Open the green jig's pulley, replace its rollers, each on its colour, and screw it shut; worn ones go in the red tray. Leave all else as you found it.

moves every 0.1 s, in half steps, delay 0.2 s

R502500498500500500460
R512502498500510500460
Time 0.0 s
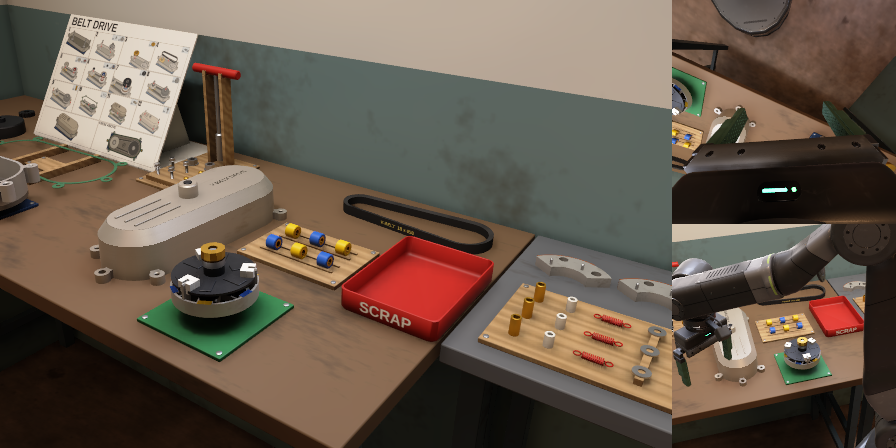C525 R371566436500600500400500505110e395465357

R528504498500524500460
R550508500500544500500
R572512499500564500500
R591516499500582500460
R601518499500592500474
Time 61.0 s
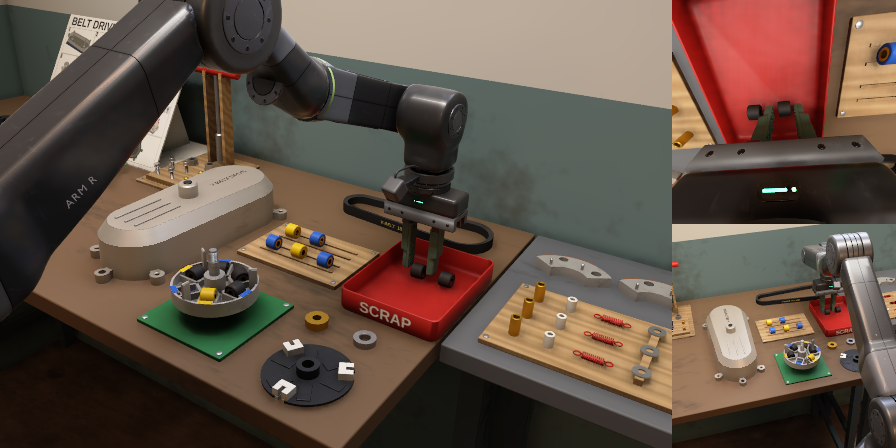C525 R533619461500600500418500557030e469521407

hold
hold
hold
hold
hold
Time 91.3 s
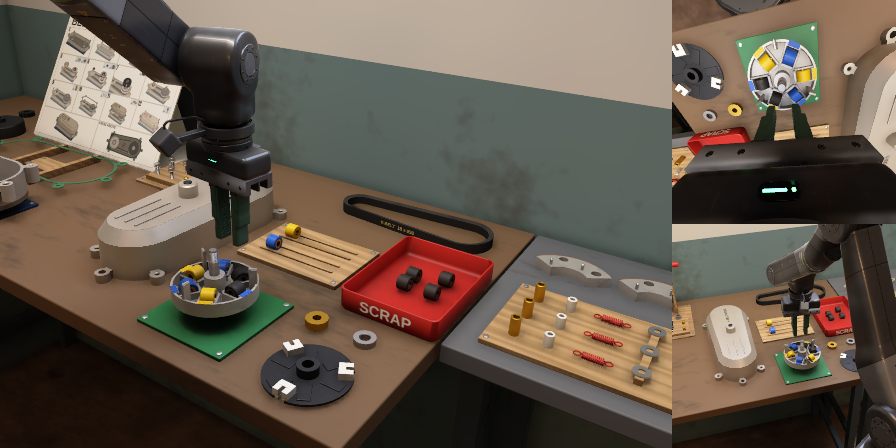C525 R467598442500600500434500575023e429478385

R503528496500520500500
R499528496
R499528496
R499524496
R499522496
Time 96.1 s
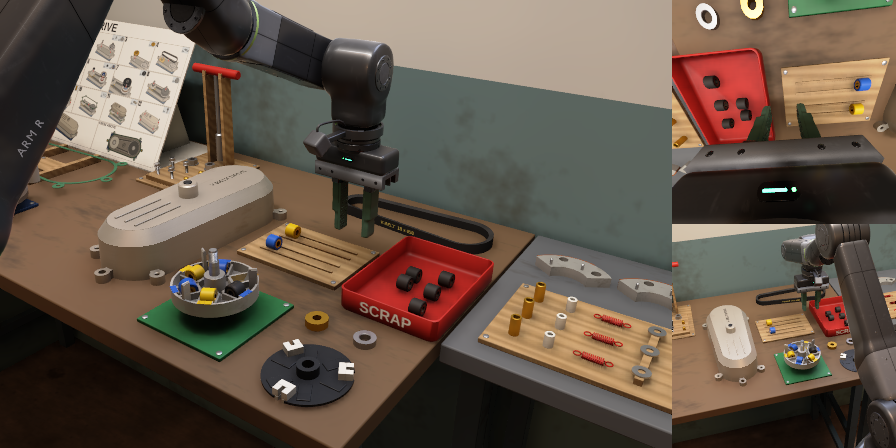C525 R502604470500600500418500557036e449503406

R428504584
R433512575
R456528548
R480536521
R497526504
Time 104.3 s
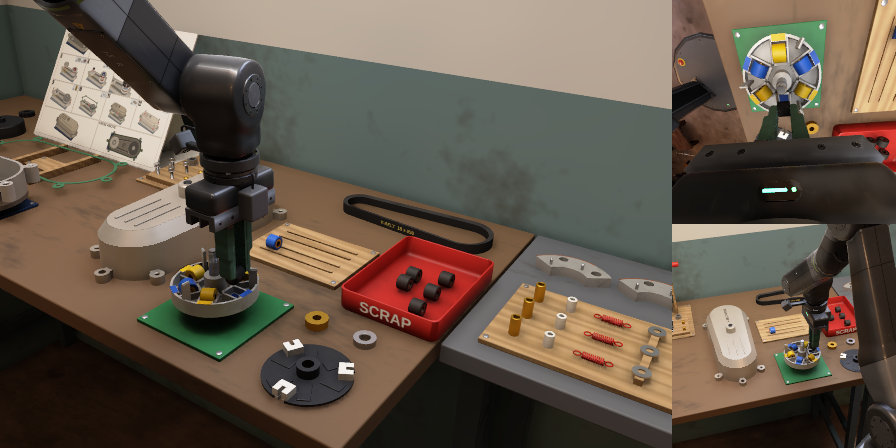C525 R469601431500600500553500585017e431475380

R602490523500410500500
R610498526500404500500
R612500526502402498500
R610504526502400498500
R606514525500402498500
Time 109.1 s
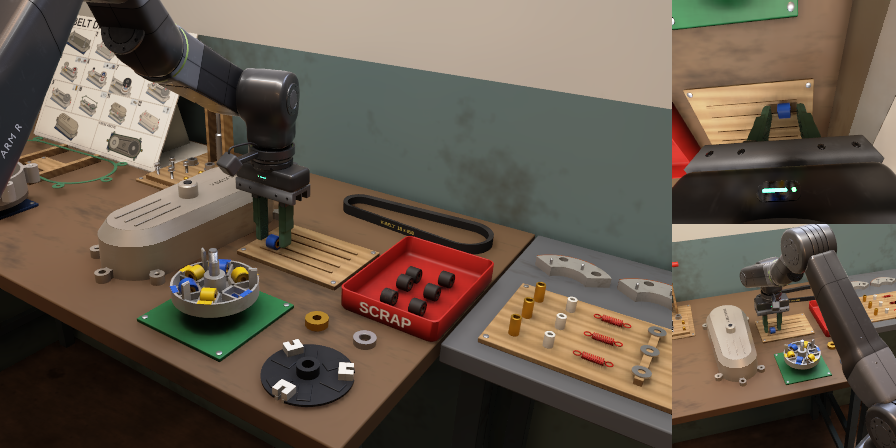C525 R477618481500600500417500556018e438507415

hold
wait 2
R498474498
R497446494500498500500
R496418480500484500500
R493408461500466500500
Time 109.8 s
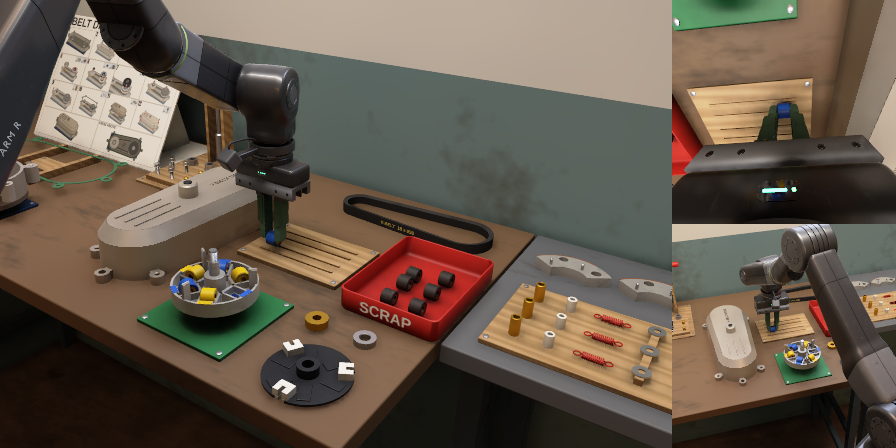C525 R477613481500600500417500556017e437504413

R489424433500442500500
R484450407500420500500
R483476395498408500500
R482490391498404498500
R482498391500402500500
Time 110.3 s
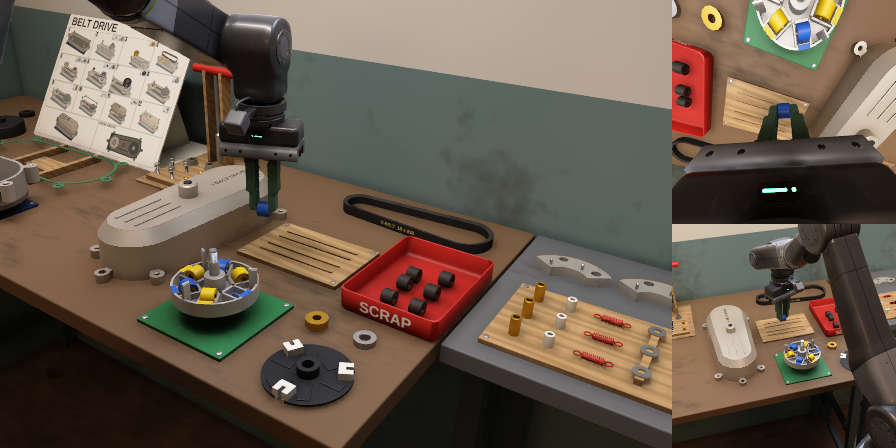C525 R474597461500600501400500500017e433486396

R482500393500404500500
R483504399498410500500
R485512411498420500500
R490530441500448500500
R494544470500474500500
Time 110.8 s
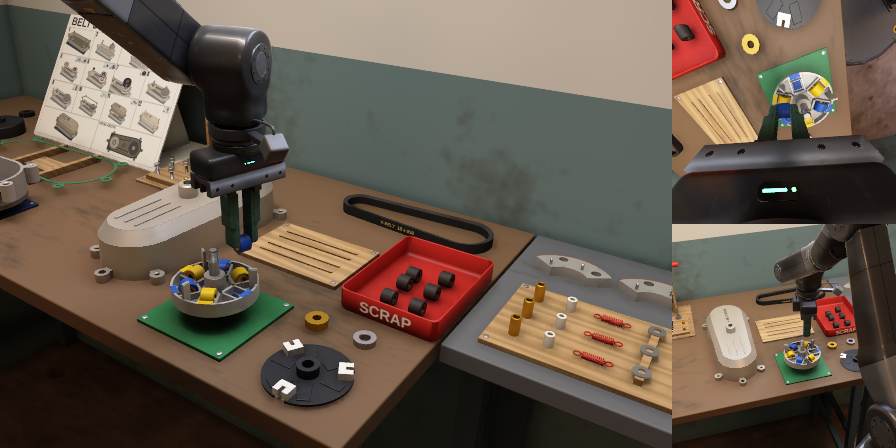C525 R469598434500600500435500424017e430475380

R497538490
R498524498
R498518498
R498518498
R500516500
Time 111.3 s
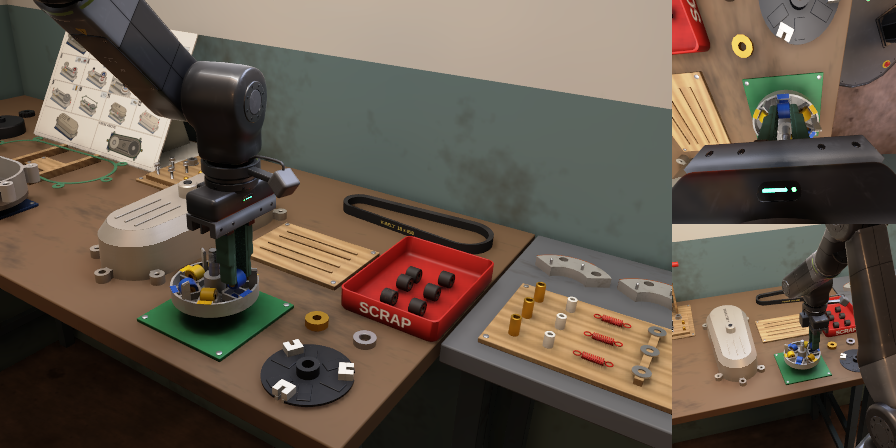C525 R469607430500600500444500417017e432477383

R500514500
R500508498
hold
hold
R499500496500500498510
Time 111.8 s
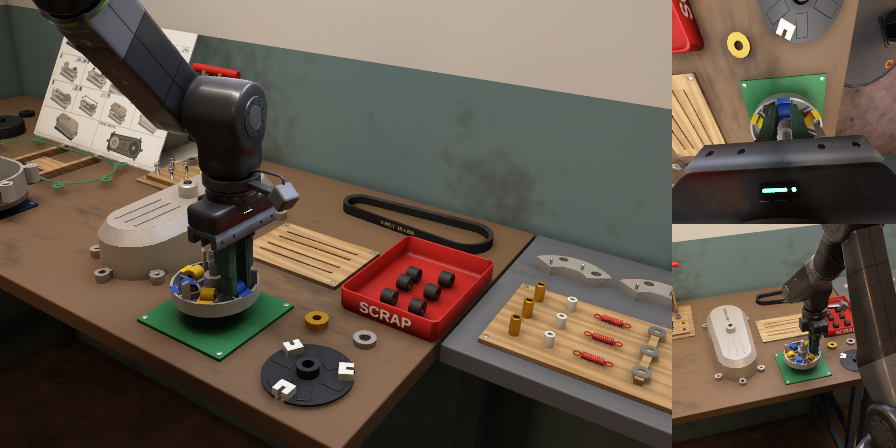C525 R469610431500600500444500417017e433479385

R500500498500500498506
hold
hold
hold
hold
R500486498
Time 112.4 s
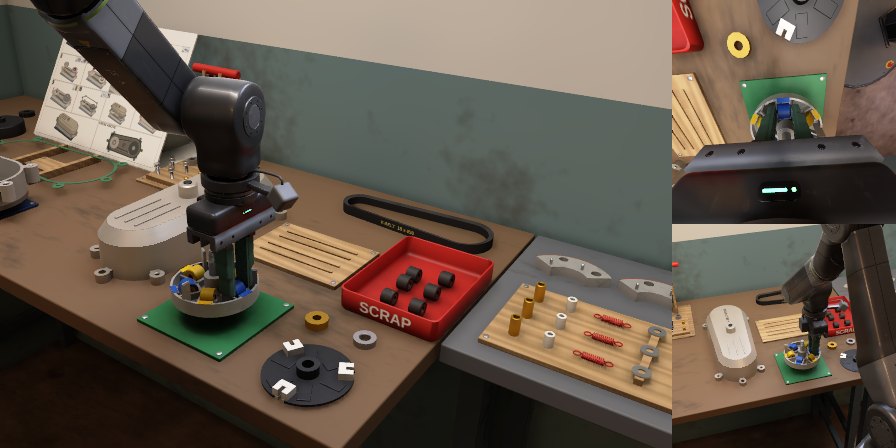C525 R469610430500600500444500417022e432479386

R499462496
R507442489500504500500
R519434475500512500500
R539446455500524500521
R558472434500538500500
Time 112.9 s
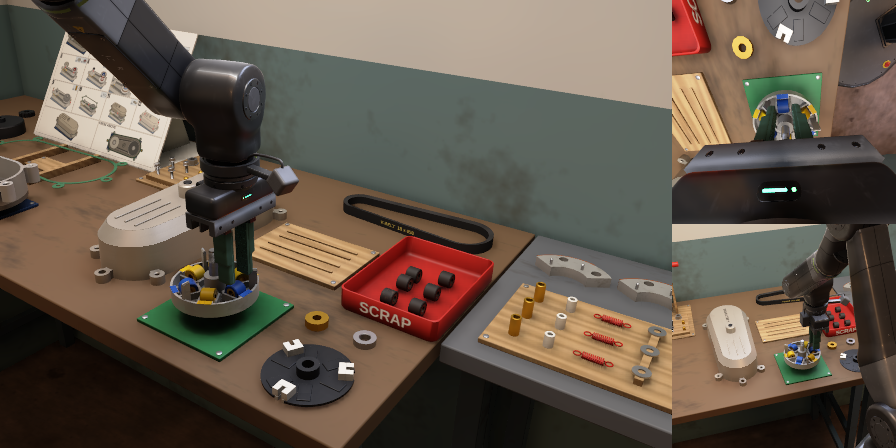C525 R471600428500600500440500420023e431474378

R569492421500546500500
R572500418500546500500
R565518425500540500500
R551548441500532498500
R532562464498522498500
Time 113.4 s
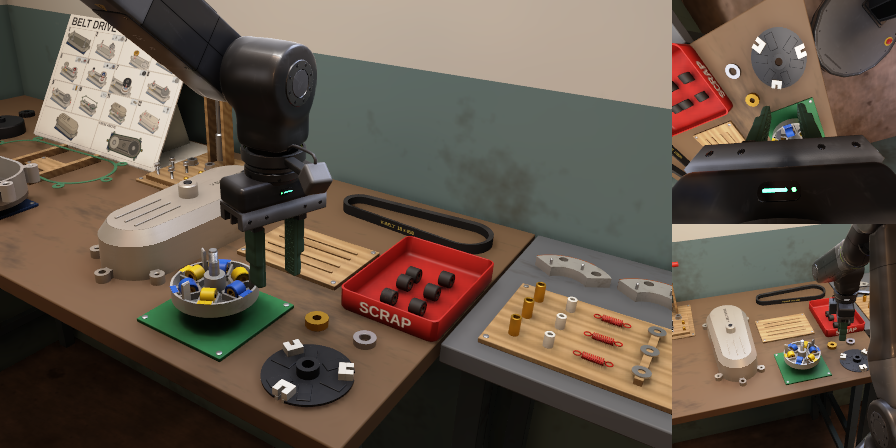C525 R489598408500600501415500448044e438472369

R514558484
R501538496500502500500
R498516498
hold
hold
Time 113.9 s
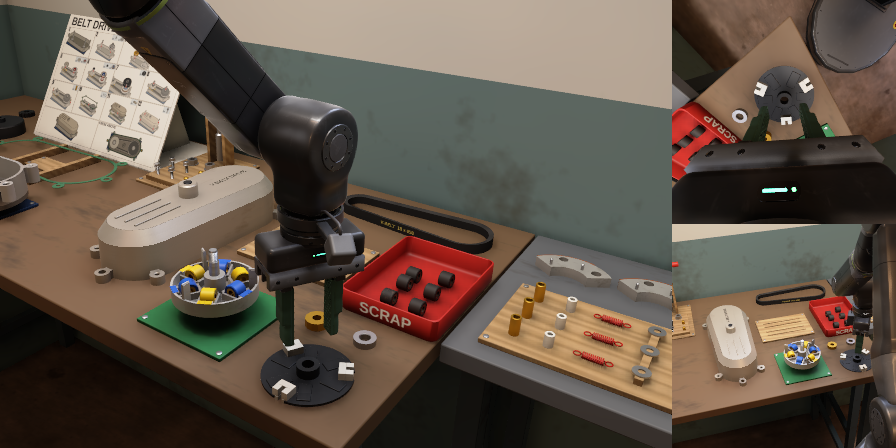C525 R493610404500600500410500457044e446477374

hold
R498512500
R498526500
R498536498
R498538498
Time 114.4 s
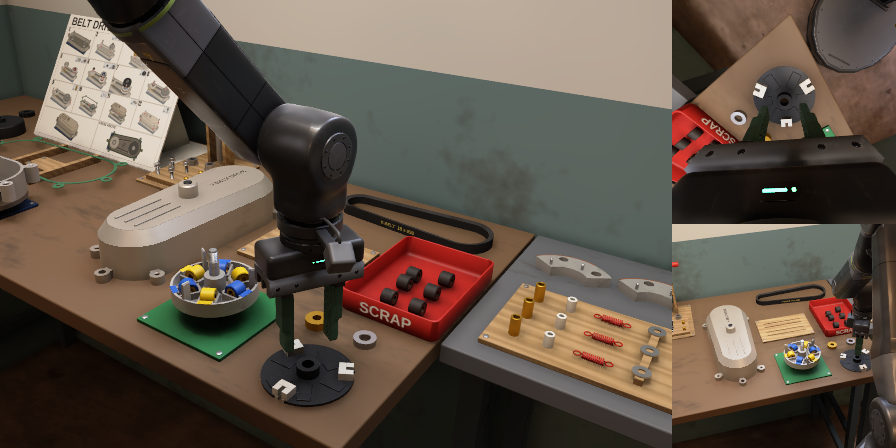C525 R493613404500600500410500457044e448479376

R498534498
R498526498
R498514498
hold
hold
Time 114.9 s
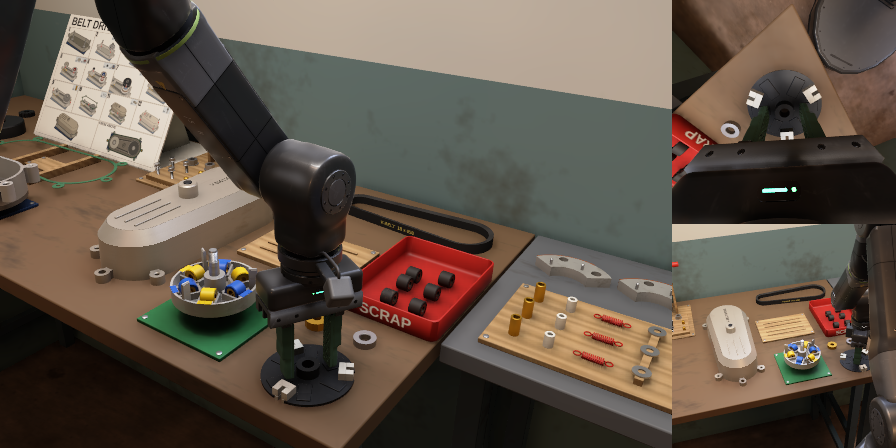C525 R493621404500600500410500457044e452483380

R498498498500498498460
R498498498500498500460
R498498498500500500460
hold
R498498498500500500460
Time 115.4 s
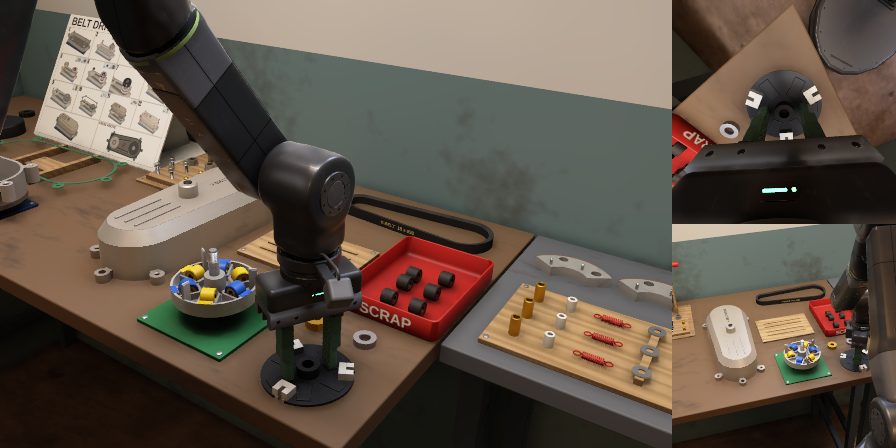C525 R493621404500600500410500456042e452483380

R498498500500500500490
R498498500500500500490
R498498498500500500490
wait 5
R498470498
R496438501
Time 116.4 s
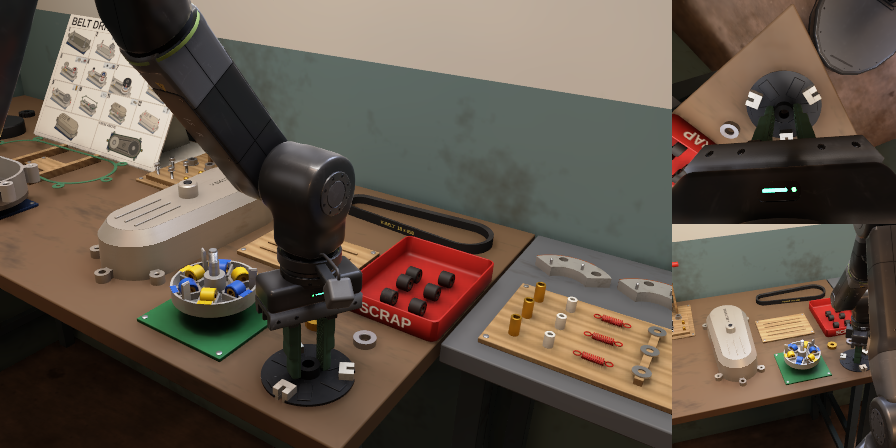C525 R493621404500600500410500456027e452483380

R493404505
R485384512
R464392533
R439418558
R421454579
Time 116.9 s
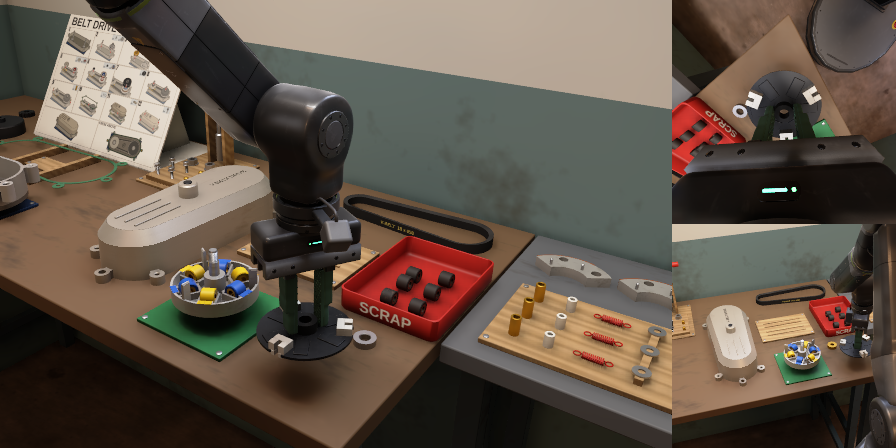C525 R491599406500600500410500456027e438472368

R410482588
R407496590
R412502586
R433514563
R460524537
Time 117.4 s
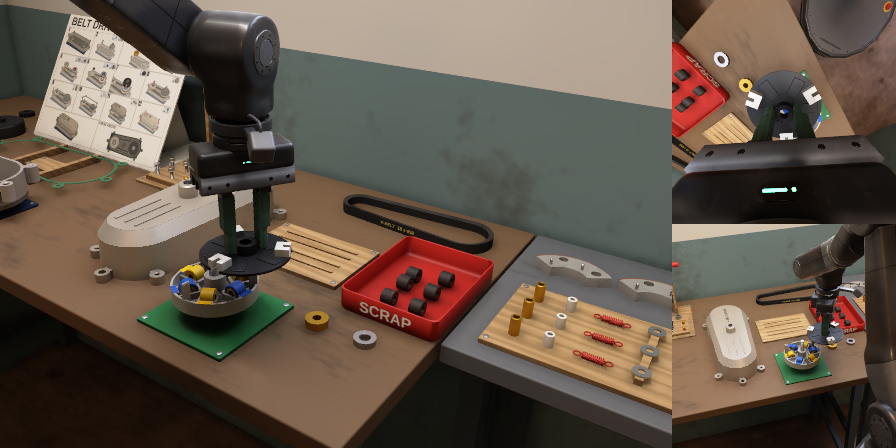C525 R466591430500600499410500456027e426471373

R482518516
hold
hold
hold
R500506498
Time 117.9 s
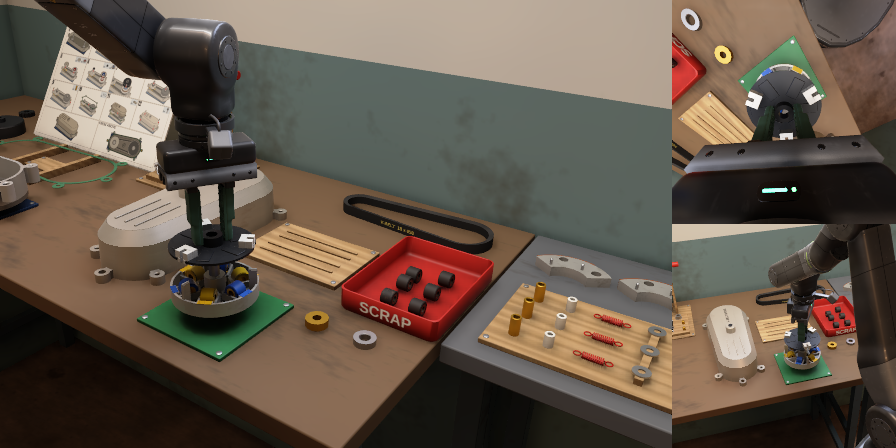C525 R461595436500600500410500456027e425473378

R500514498
R500520498
R498524496
R498526496
R500524498
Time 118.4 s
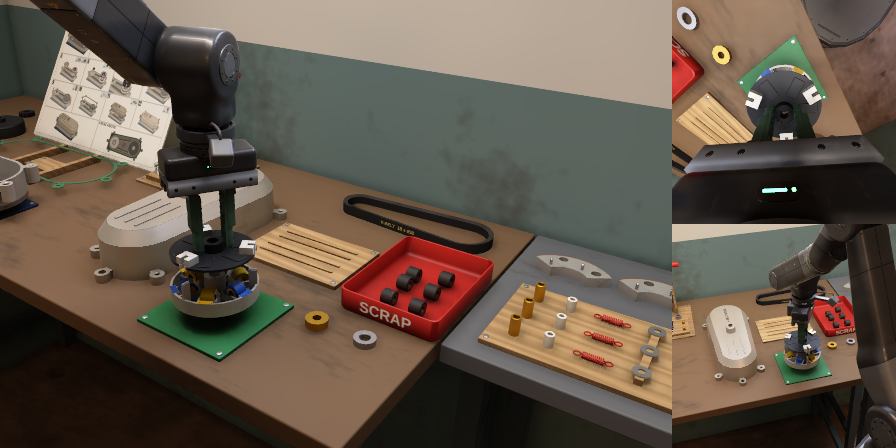C525 R461599436500600500410500456027e426475381

R500522498
R500520498
R500512498
hold
hold
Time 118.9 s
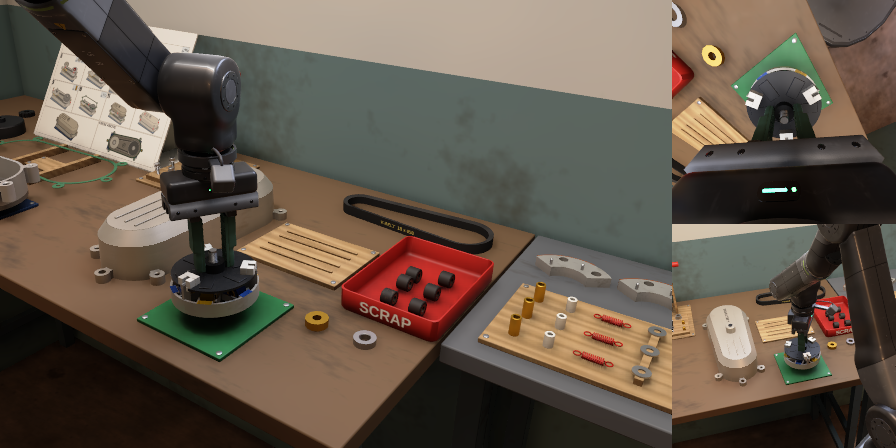C525 R461606436500600500410500456027e427477385

R498500498500500500517
hold
hold
hold
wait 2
R500492498
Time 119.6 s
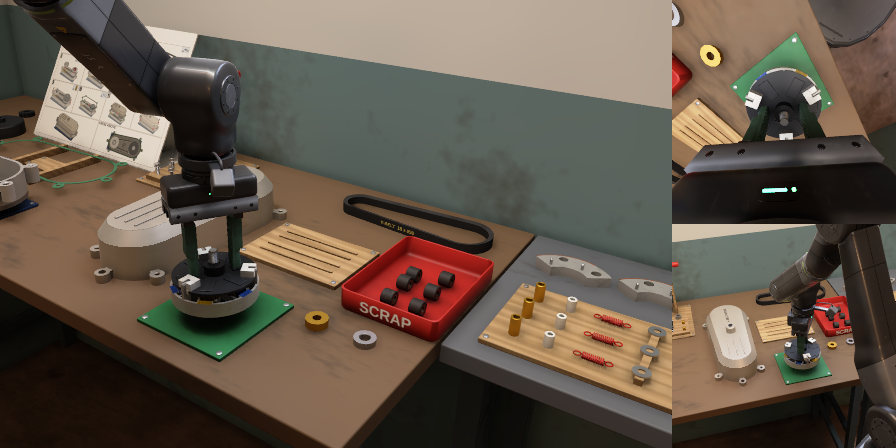C525 R461606436500600500410500456044e427477385

R500466498
R505442495
R531440488
R562454480
R587478473
